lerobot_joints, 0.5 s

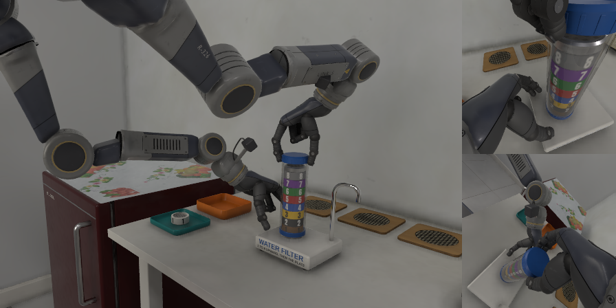R joints -14 67 43 37 -3 -108 -105, 593 -88 218, -1 0 -100, -22 98 0, 54, tips 14 11 124, 23 81 125, 6 80 125, -10 42 56, -22 41 52. L joints -19 27 1 57 21 -40 18, 594 -45 59, -1 -54 -84, -100 0 1, 72, tips 15 -3 124, 24 -90 125, 6 -91 125, -10 -40 66, -21 -39 60. Torso joints 656. Base. Camera -76 -592 388, 67 71 -19, 73 -68 1
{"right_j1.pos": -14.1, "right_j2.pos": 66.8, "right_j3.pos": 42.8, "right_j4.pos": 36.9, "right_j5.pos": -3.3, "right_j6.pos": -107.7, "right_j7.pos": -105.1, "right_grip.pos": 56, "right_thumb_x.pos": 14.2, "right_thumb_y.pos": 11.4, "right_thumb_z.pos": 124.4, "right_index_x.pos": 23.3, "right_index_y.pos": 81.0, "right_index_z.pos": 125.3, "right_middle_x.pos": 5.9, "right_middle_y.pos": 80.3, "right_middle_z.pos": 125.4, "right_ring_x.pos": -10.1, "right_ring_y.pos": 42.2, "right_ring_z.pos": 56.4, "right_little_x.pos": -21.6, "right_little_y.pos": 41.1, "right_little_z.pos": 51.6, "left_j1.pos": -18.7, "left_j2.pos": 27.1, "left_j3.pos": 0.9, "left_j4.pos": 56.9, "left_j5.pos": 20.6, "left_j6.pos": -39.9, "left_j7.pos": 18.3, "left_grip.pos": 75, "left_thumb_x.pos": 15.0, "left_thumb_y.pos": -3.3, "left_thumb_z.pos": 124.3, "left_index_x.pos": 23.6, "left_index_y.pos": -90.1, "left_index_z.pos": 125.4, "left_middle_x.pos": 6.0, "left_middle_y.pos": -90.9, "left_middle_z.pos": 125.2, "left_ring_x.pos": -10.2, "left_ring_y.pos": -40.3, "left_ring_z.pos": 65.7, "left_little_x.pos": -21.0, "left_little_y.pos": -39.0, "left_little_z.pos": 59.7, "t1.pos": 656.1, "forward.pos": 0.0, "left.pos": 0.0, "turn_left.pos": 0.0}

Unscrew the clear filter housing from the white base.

{"right_j1.pos": -13.3, "right_j2.pos": 67.7, "right_j3.pos": 42.4, "right_j4.pos": 34.4, "right_j5.pos": -3.2, "right_j6.pos": -107.8, "right_j7.pos": -106.8, "right_grip.pos": 68, "right_thumb_x.pos": 14.9, "right_thumb_y.pos": 6.7, "right_thumb_z.pos": 124.4, "right_index_x.pos": 23.4, "right_index_y.pos": 86.2, "right_index_z.pos": 125.3, "right_middle_x.pos": 5.8, "right_middle_y.pos": 86.6, "right_middle_z.pos": 125.4, "right_ring_x.pos": -10.0, "right_ring_y.pos": 41.1, "right_ring_z.pos": 60.1, "right_little_x.pos": -21.7, "right_little_y.pos": 40.1, "right_little_z.pos": 55.2, "left_j1.pos": -18.6, "left_j2.pos": 27.2, "left_j3.pos": 0.9, "left_j4.pos": 56.7, "left_j5.pos": 20.6, "left_j6.pos": -39.8, "left_j7.pos": 18.3, "left_grip.pos": 75, "left_thumb_x.pos": 15.1, "left_thumb_y.pos": -3.3, "left_thumb_z.pos": 124.3, "left_index_x.pos": 23.8, "left_index_y.pos": -90.6, "left_index_z.pos": 125.4, "left_middle_x.pos": 6.1, "left_middle_y.pos": -91.5, "left_middle_z.pos": 125.5, "left_ring_x.pos": -10.3, "left_ring_y.pos": -40.3, "left_ring_z.pos": 65.4, "left_little_x.pos": -20.6, "left_little_y.pos": -39.1, "left_little_z.pos": 59.9, "t1.pos": 656.2, "forward.pos": -0.2, "left.pos": -0.1, "turn_left.pos": 0.0}
